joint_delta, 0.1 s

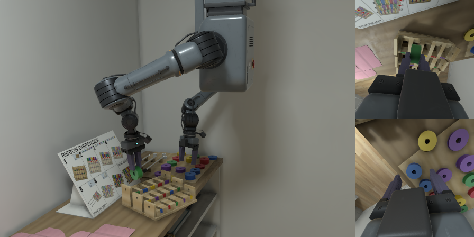R joints 17 64 -66 119 -49 -40 57, 248 -259 106, 7 12 -99, 87 -48 0, 76. L joints 67 21 -98 93 -72 -20 132, 396 53 170, -3 -6 -100, -47 -88 7, 26. Torso joints 761. Base. Camera -230 1409 677, 29 -94 -20, -96 -29 -3

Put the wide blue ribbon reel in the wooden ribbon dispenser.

R518451488461408457559500 L523508452500520498501474 B500500500
